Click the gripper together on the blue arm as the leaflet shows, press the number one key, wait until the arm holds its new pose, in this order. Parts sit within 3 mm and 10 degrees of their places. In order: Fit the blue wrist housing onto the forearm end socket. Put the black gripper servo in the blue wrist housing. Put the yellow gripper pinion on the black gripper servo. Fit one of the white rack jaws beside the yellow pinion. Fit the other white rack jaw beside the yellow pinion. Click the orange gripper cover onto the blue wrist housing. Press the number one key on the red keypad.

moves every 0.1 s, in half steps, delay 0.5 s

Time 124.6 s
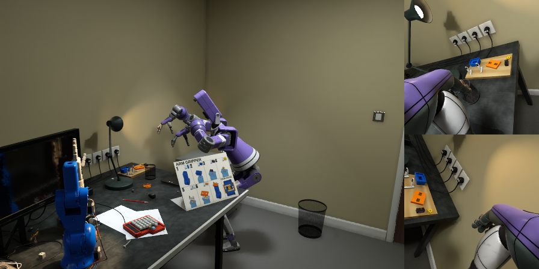C514 R427666945500600500401500486096t515488623i521606624m504606625r487607622e475650999 L465670862500600500599500514096t515512623i521394624m504394625r487393622e513651800

hold
E508500
E529498
E559496
E592494
E622493
E644492
E656491
E657491
E647491
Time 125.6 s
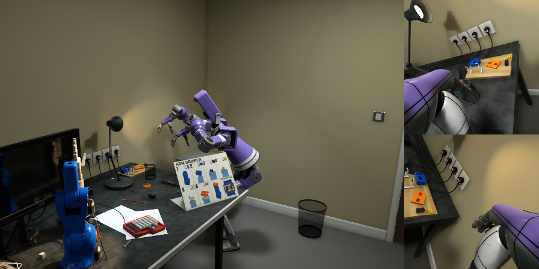C514 R427666946500600500401500486096t515488623i521606624m504606625r487607622e475650999 L465670862500600500599500514096t515512623i521394624m504394625r487393622e513651800

E627492
E599494
E564496
hold
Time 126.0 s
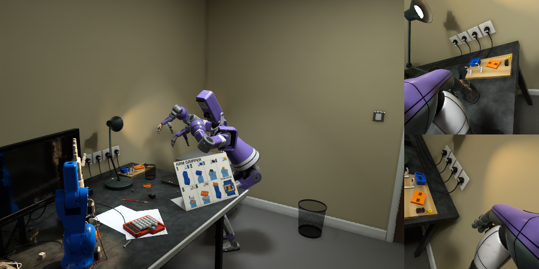C514 R427666945500600500401500486096t515488623i521606624m504606625r487607622e475650999 L465670862500600500599500514096t515512623i521394624m504394625r487393622e513651800

hold
hold
hold
hold
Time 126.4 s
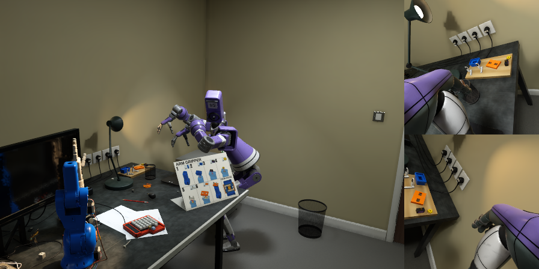C514 R427666945500600500401500486096t515488623i521606624m504606625r487607622e475650999 L465670862500600500599500514096t515512623i521394624m504394625r487393622e513651800

hold
hold
R500496500 L500496500
R500486500e500494496 L500486500e494498503
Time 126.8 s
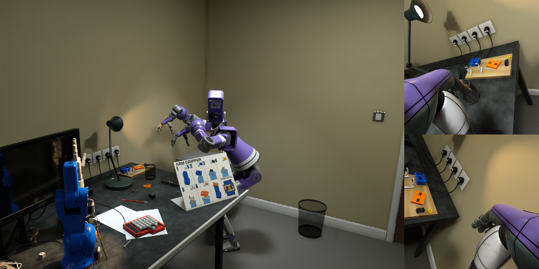C514 R427666945500600500401500486096t515488623i521606624m504606625r487607622e475650999 L465670862500600500599500514096t515512623i521394624m504394625r487393622e513651800

R502472500e500484496 L502472500e493494507
R502460500e502472496 L502462500e493482509
R500454500e501464494 L500454500e493474509
R500448500500500500500e501460492 L500446500e491468511
R500442500e501456494 L500442500500500502500e495464508
R500450500e504458496 L500452500e497466508
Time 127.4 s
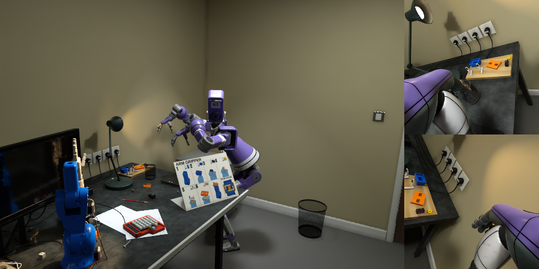C514 R427664945500600500401500486096t515488623i521606624m504606625r487607622e474649999 L465668862500600500599500514096t515512623i521394624m504394625r487393622e512651800

R500456500e504460498 L500456500e500466504
R500456500e504460498 L500456500e499464506
R500462500e504464498 L500462500e500468504
R500462500e504464498 L500462500e499468506
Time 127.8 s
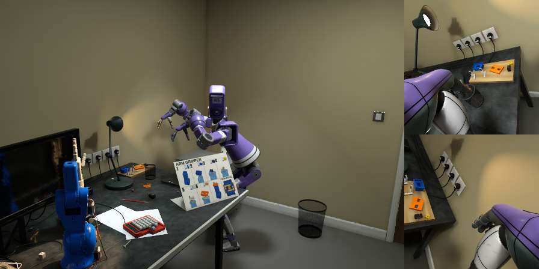C514 R428653945500600500401500486096t515488623i521606624m504606625r487607622e475642999 L465658862500600500599500514096t515512623i521394624m504394625r487393622e511646802

R500460500500500502500e504464498 L500460500e499466506
R500460500e504464498 L500460500e499466506
R500466500e504468498 L500468500e500472504
R500470500e504470498 L500470500e500474504
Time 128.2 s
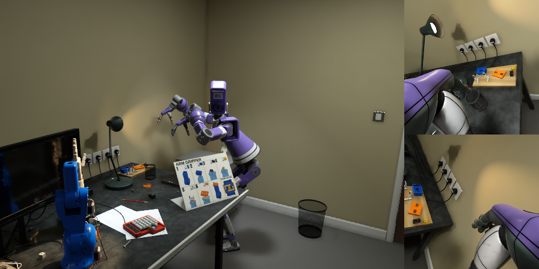C514 R428643945500600500401500486096t515488623i521606624m504606625r487607622e475633999 L465648862499600500599501514096t515512623i521394624m504394625r487393622e510639803

R500468500e504468498 L500468500e502470504
R500462500e504462498 L500462500e501466506
R500462500e504462498 L500462500e501468506
R500462500e506462497 L500462500e501468506
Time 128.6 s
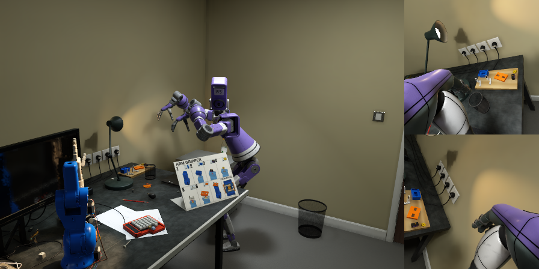C514 R428635946499600500401499486096t515488623i521606624m504606625r487607622e476626999 L465640862499600500599501514096t515512623i521394624m504394625r487393622e510632804

R500462500e506460499 L500462500e503466506
R500466500e506462499 L500466500e504468506
R500470500e508464499 L500468500e504472506
R498478500500500498500e510468501 L498476500e508476505
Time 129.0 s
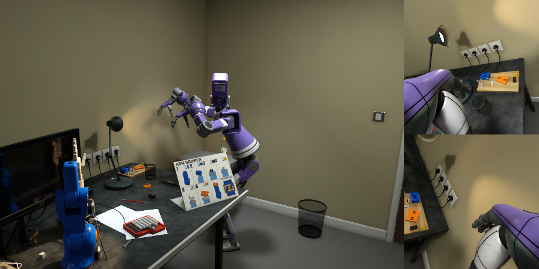C514 R428628945499600500401499486096t515488623i521606624m504606625r487607622e477619999 L465633862499600500599501514096t515512623i521394624m504394625r487393622e510626805

L498490500500500498500e504490504
R498500500 L498500500e498502504
hold
L500496500
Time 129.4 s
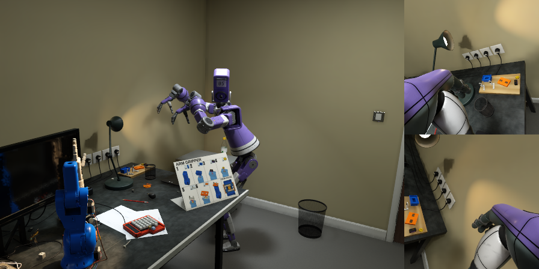C514 R428621945499600500401499486096t515488623i521606624m504606625r487607622e478611999 L465625862499600500599501514096t515512623i521394624m504394625r487393622e511619806

hold
hold
E494502
E475509
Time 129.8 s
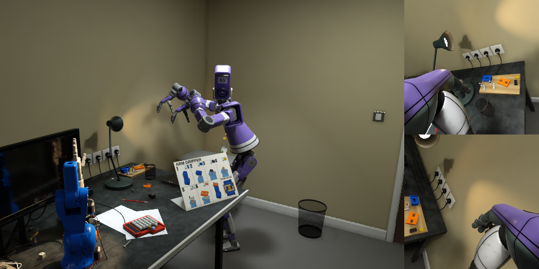C514 R427620945500600500401500486096t515488623i521606624m504606625r487607622e479607999 L465624862500600500599500514096t515512623i521394624m504394625r487393622e512617807

E447520
E414533
E384545
E360554
E344559
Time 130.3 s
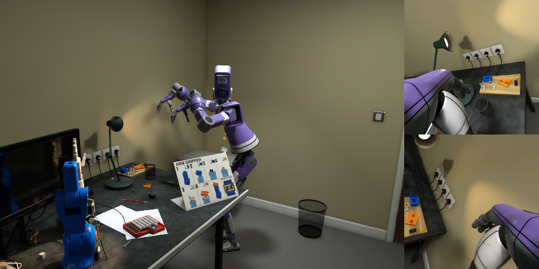C514 R427619945500600500401500486096t515488623i521606624m504606625r487607622e479607999 L465624862500600500599500514096t515512623i521394624m504394625r487393622e511617807

E337562
E338561
E348558
E369550
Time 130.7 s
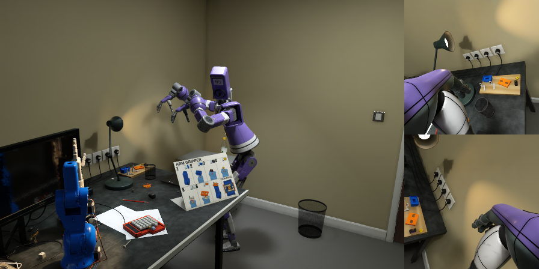C514 R427619945500600500401500486096t515488623i521606624m504606625r487607622e479607999 L465623862500600500599500514096t515512623i521394624m504394625r487393622e511617807

E397539
L500500500 E431526
hold
hold
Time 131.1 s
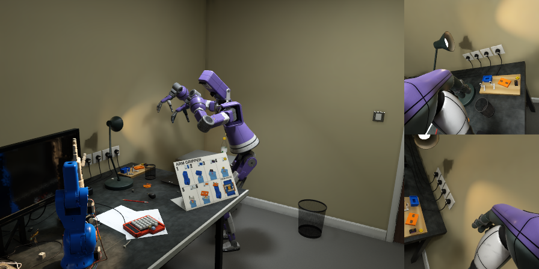C514 R427619945500600500401500486096t515488623i521606624m504606625r487607622e479607999 L465623862500600500599500514096t515512623i521394624m504394625r487393622e511617807

hold
hold
hold
hold
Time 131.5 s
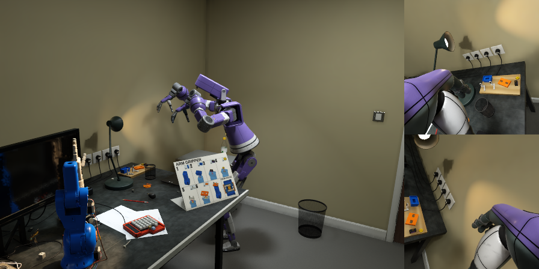C514 R427619946500600500401500486096t515488623i521606624m504606625r487607622e479607999 L465623862500600500599500514096t515512623i521394624m504394625r487393622e511617807

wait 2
R502504496496500498500
R506508488492500492500
R512514478484498488500
R518516468478498484500
R523520462472498478500
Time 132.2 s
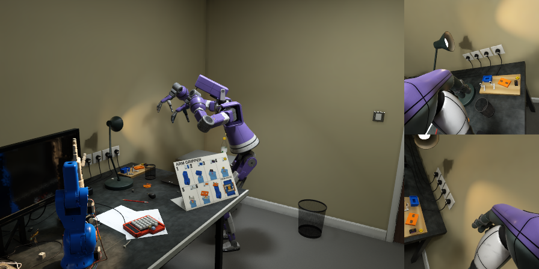C514 R427619945500600500401500486096t515488623i521606624m504606625r487607622e479607999 L465624862500600500599500514096t515512623i521394624m504394625r487393622e511617807

R531518454464498473500e502518504
R537518447457500465500e504522506
R543510443451502459500e502528502
R547500441447504453500e504534504
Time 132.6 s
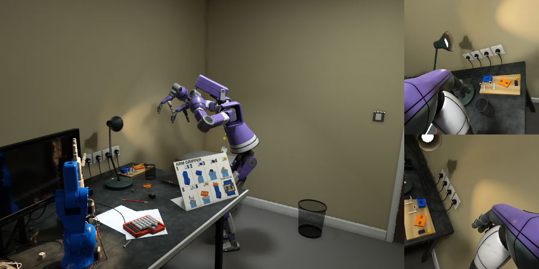C514 R429621942506600492401504485096t515488623i521606624m504606625r487607622e479608999 L465623862500600500599500514096t515512623i521394624m504394625r487393622e511617807

R551490439443506445500e504538504
R551474443437508435500e506538504
R547458449435512427500e510542506
R537438457431516417500e512544506
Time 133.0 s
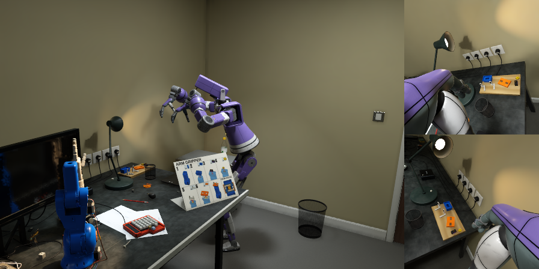C514 R437624931527590467404521481096t515488623i521606624m504606625r487607622e479612999 L465623862500600500599500514096t515512623i521394624m504394625r487393622e511617807

R526422468431518409500e516546510
R508408480428522399500e518544512
R486400494428526389500e522538516
R464406509430526383500e526534518
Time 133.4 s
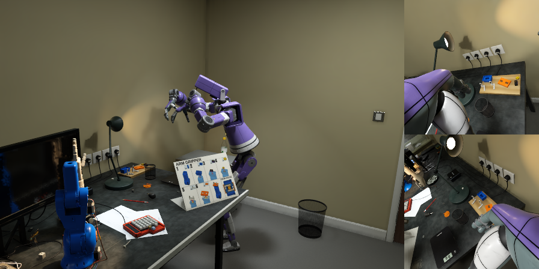C514 R449620918555552435418549470096t515488623i521606624m504606625r487607622e480620999 L465623862500600500599500514096t515512623i521394624m504394625r487393622e511617807

R442422523434526377500e528528520
R425448535440524373500e528524522
R413480545442520369500e526524520
R407512553442516369500e528522520
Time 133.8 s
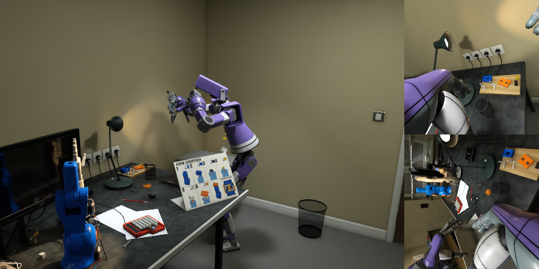C514 R453600911553476419455573449096t515488623i521606624m504606625r487607622e483628999 L465624862500600500599500514096t515512623i521394624m504394625r487393622e511617807

R405546557444516367500e528520520
R415580555446516369500
R431610553448516369500
R449632549450518371500
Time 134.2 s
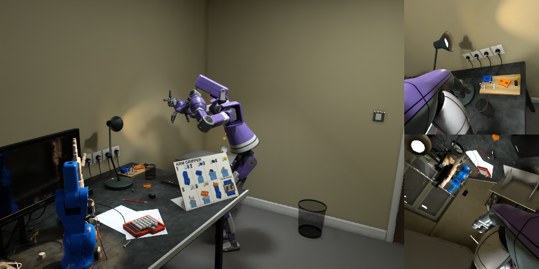C514 R437583917489421439506560420096t515488623i521606624m504606625r487607622e488634999 L465624862500600500599500514096t515512623i521394624m504394625r487393622e511617807

R473644542454520379500
R499654538458524383500
R523658534462526385500
R542648529470526394500
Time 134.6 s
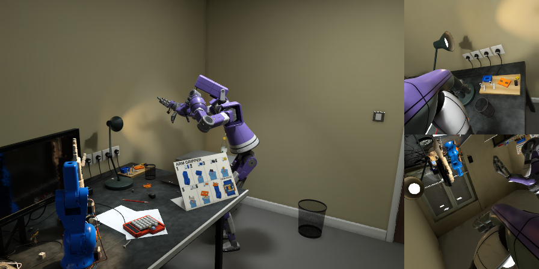C514 R416596929416453473529503404096t515488623i521606624m504606625r487607622e493638999 L465624862500600500599500514096t515512623i521394624m504394625r487393622e511617807

R558638527477528402500
R572626525481528408500
R578606523487526418500
R578590519491524428500
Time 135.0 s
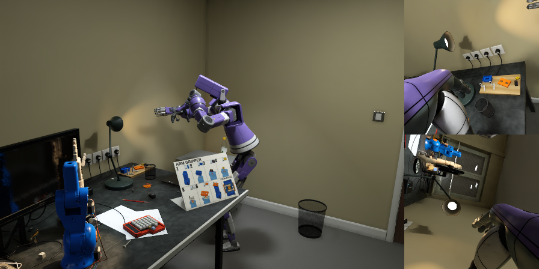C514 R411630939405531491496459409096t515488623i521606624m504606625r487607622e499641999 L465623862500600500599500514096t515512623i521394624m504394625r487393622e511617807

R576574517495524438500
R570560517497520446500
R562546515499516454500
R550532511501512466500
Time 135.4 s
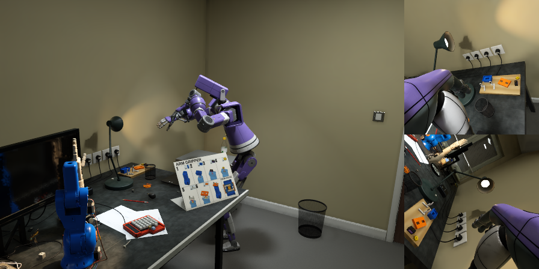C514 R426659945445583496450463422096t515488623i521606624m504606625r487607622e504642999 L465623862500600500599500514096t515512623i521394624m504394625r487393622e511617807

R536522507502510476500
R522514506502506486500
R510506502
R502500500500500498500
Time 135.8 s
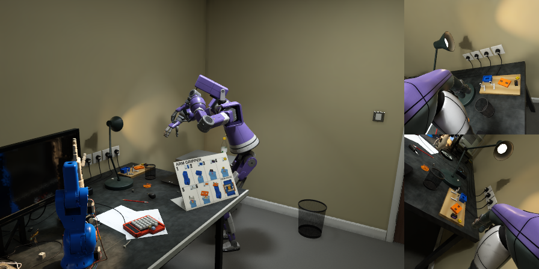C514 R442675949485599499427488432096t515488623i521606624m504606625r487607622e507641999 L465623862500600500599500514096t515512623i521394624m504394625r487393622e511617807

R500500500
hold
hold
B505500503
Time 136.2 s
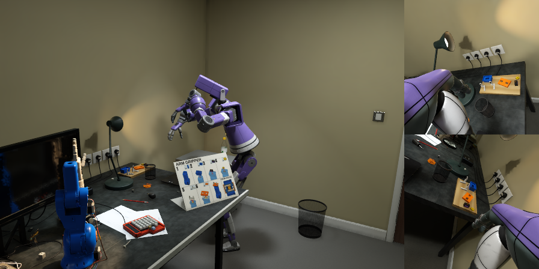C514 R450679950499600500423500437096t515488623i521606624m504606625r487607622e508641999 L465623862500600500599500514096t515512623i521394624m504394625r487393622e511617807

B515500510
B528500520
B540500528
B550500535
B559500541
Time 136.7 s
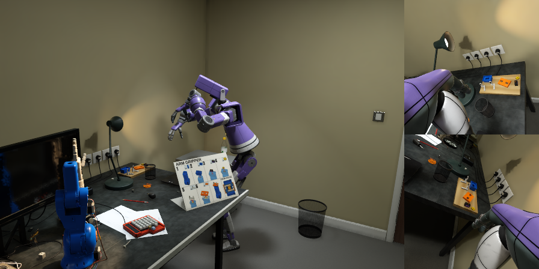C514 R450679950500600500423500437096t515488623i521606624m504606625r487607622e508641999 L465623862500600500599500514096t515512623i521394624m504394625r487393622e511617807

B564500545
B567500547
B569501548
B566501546
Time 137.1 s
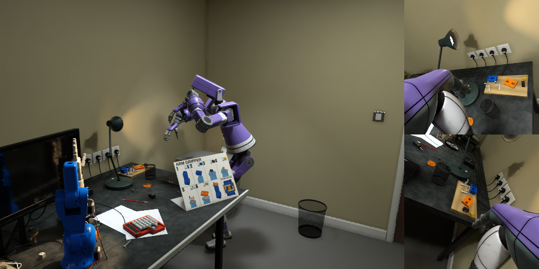C514 R439679943500600500426500433096t515488623i521606624m504606625r487607622e493641999 L459623856500600500598500519096t515512623i521394624m504394625r487393622e507617803

B560501542
B552500537
B543500531
B532500523
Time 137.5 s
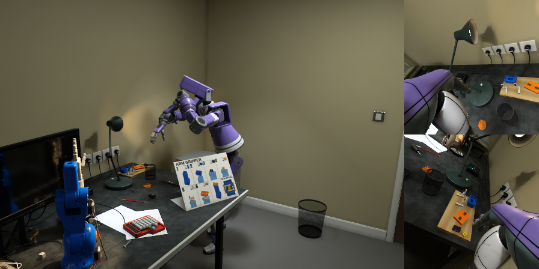C514 R412679923500600500435500424096t515488623i521606624m504606625r487607622e455641999 L442623839500600500595500531096t515512623i521394624m504394625r487393622e497617792

B520500514
hold
hold
hold
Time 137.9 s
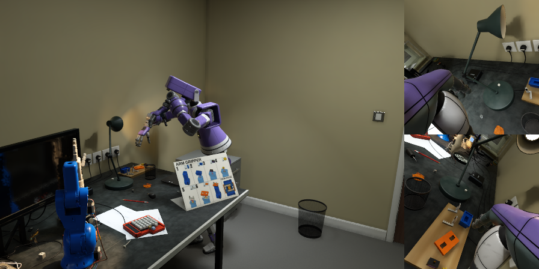C514 R387679899500600500445500417096t515488623i521606624m504606625r487607622e419641991 L427624819500600500590500543096t515512623i521394624m504394625r487393622e488617780

hold
hold
hold
hold
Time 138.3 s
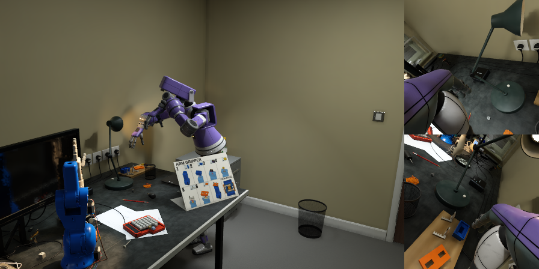C514 R378679889500600500449500414096t515488623i521606624m504606625r487607622e406641983 L422624811500600500588500547096t515512623i521394624m504394625r487393622e485617775

hold
B498503496
B493509486
B487518473
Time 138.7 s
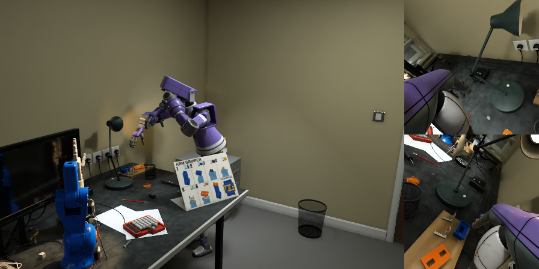C514 R379679890500600500449500414096t515488623i521606624m504606625r487607622e407641984 L423624812500600500588500547096t515512623i521394624m504394625r487393622e485617776

B483526463
B480530458
B481530458
B483526463
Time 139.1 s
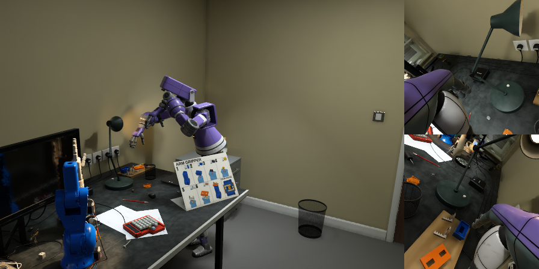C514 R379679890500600500448500414096t515488623i521606624m504606625r487607622e407641984 L423623812500600500588500547096t515512623i521394624m504394625r487393622e485617775

B488517474
B494508487
hold
hold
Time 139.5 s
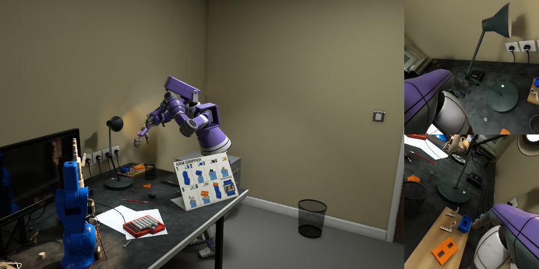C514 R389679896500600500441500420096t515488623i521606624m504606625r487607622e425641986 L425623814500600500592500538096t515512623i521394624m504394625r487393622e483617772

hold
hold
hold
hold
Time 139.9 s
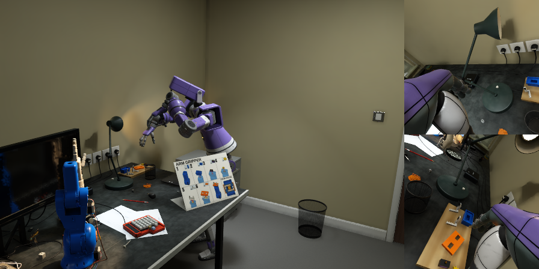C514 R398679899500600500434500425096t515488623i521606624m504606625r487607622e441641987 L428623815500600500595500530096t515512623i521394624m504394625r487393622e481617769

hold
hold
Ri501500500r500493501
Ri502500500m501500500r500467498
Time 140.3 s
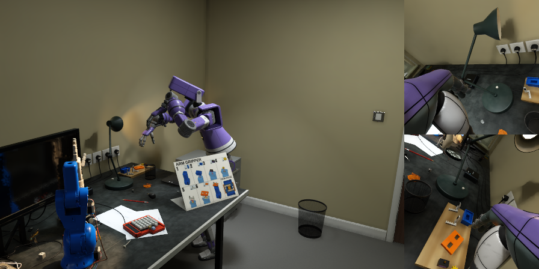C514 R397679900500600500434500425096t515488623i521606624m504606625r487607622e440641987 L427623815500600500595500531096t515512623i521394624m504394625r487393622e481617769

Rm502500500r502438474
Ri502500500r502444453
Rr504468449
Rr502492471
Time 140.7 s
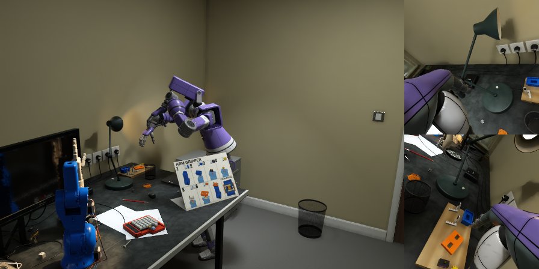C514 R397679900500600500434500425096t515488623i521606624m504606625r487607622e441641987 L427623815500600500595500531096t515512623i521394624m504394625r487393622e481617769

hold
Rr500500495
R495504495t500505501i500492501m500495500
R483510481500496500500
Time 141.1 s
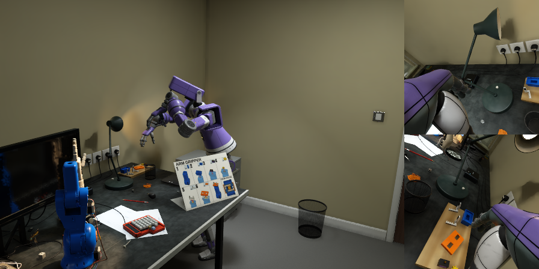C514 R397679900500600500434500425096t515488623i523606624m506606625r490543588e441641987 L427623815500600500595500531096t515512623i521394624m504394625r487393622e481617769

R469518467500494500500i500493501m500495500
R457526453500494500500t500506500m500495500
R442532440500494500500i500499500m500495500
R432540427500492500500t500510502i500496501
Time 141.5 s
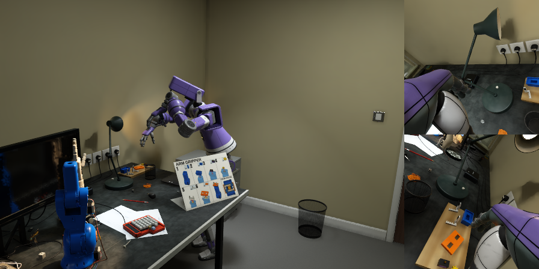C514 R397679900500600500434500425096t515488623i524605624m506606625r490540568e441641987 L427623815500600500595500531096t515512623i521394624m504394625r487393622e481617769

R424546417500492502500t500501500i500500499
R418548412500492502500
R422546417500494502500i500502499
R425544420500494502500i500501500
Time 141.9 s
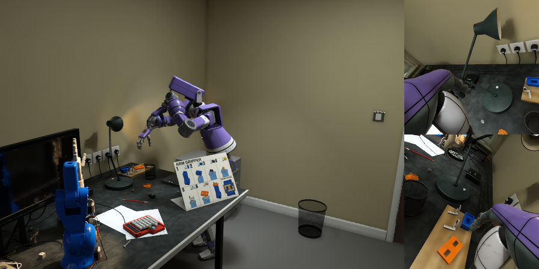C514 R390684892500600500437500422088t515495624i524597626m506599625r490540566e436646980 L427623815500600500595500531096t515512623i521394624m504394625r487393622e481617769

R430540426500494502500
R441534438500492502500
R454526454499494504500
R467518467497496504500
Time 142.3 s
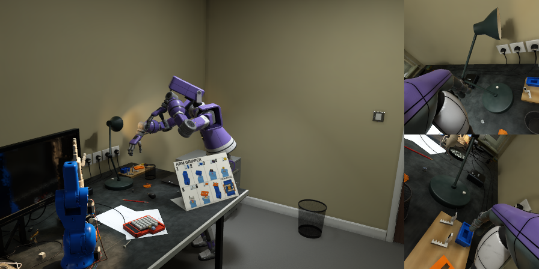C514 R374693875501600500442501419083t515498624i524596625m506597625r490540566e427654960 L427623815500600500595500531096t515512623i521394624m504394625r487393622e481617769

R479512479498496502500
R489506490
hold
hold
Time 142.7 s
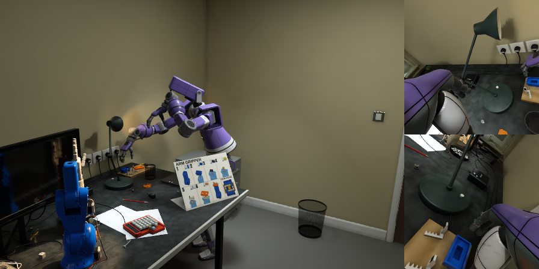C514 R361701861501600501446501416085t515497624i524597625m506597625r490540566e421654940 L427623815500600500595500531096t515512623i521394624m504394625r487393622e481617769

hold
R500514500
R502528500
R504544501502502500500
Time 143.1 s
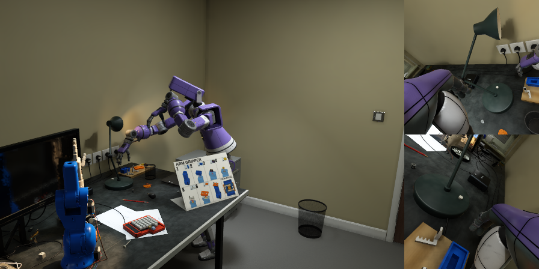C514 R357703857500600500448500414085t515497624i524597625m506597625r490540566e419653932 L427623815500600500595500531096t515512623i521394624m504394625r487393622e481617769

R504550501
R504550501
R504542503
R502528500
R502516500
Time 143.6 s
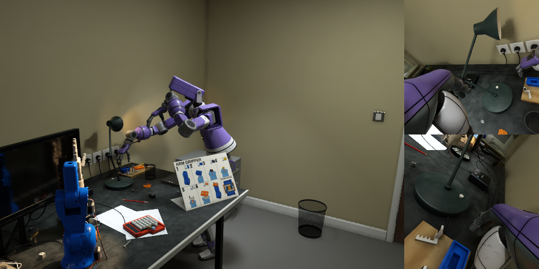C514 R357706857500600500448500414085t515497624i524597625m506597625r490540566e420654931 L427623815500600500595500531096t515512623i521394624m504394625r487393622e481617769

hold
hold
hold
hold
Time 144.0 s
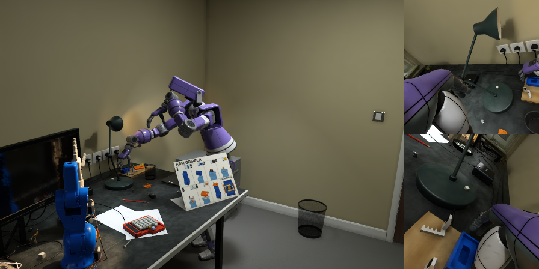C514 R358715857500600501447501415085t515497624i524597625m506597625r490540566e422657929 L427623815500600500595500531096t515512623i521394624m504394625r487393622e481617769

Rt500504500i500496500m500497500
Rt500506500i500494500m500495500
Rt500506500
Rt500506500i500494500m501495500
Rt500506500i500494500m501495500
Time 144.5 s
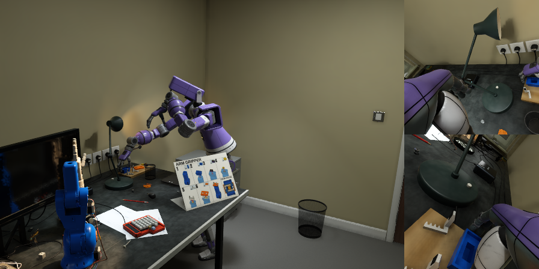C514 R358717857500600500447500415085t515497624i524597625m506597625r490540566e423658929 L427623815500600500595500531096t515512623i521394624m504394625r487393622e481617769

Rt500506500i500494500m500495500
Rt500505500i500494500m500495500
Rt499500500i500499500m500495500
Rt500507500i500496500m500497500
Rt501525498i499488500m500490499r500500498
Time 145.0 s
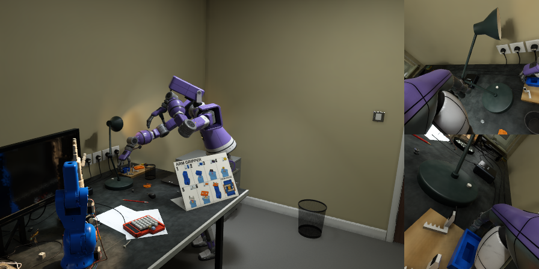C514 R358717857500600500447500415072t515504624i524590625m506592625r490540566e423658929 L427623815500600500595500531096t515512623i521394624m504394625r487393622e481617769

Rt503541492i498480498m499483496r500500497
Rt504545489i498477497m499479495
Rt504545488i498476497m499478495r500500497
Rr500500497
hold
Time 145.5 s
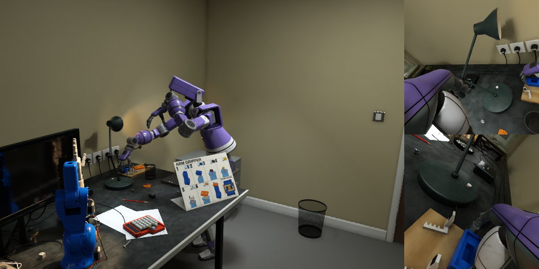C514 R358717857500600500447500415066t515506624i524586625m507587625r490540566e423658929 L427623815500600500595500531096t515512623i521394624m504394625r487393622e481617769

Rr500500497
hold
Rr500501497
R500494500
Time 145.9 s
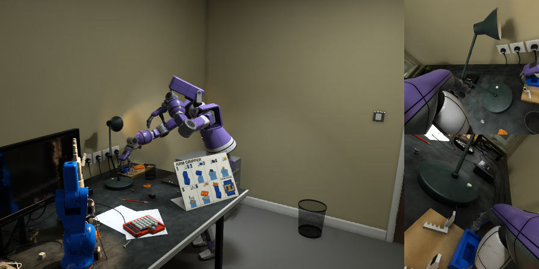C514 R358717857500600501447500415062t515509624i524586625m506586625r490540563e423658929 L427623815500600500595500531096t515512623i521394624m504394625r487393622e481617769

R500482500
R500464500r500501499e491486517
R502446502500502502500
R509424507500506500500
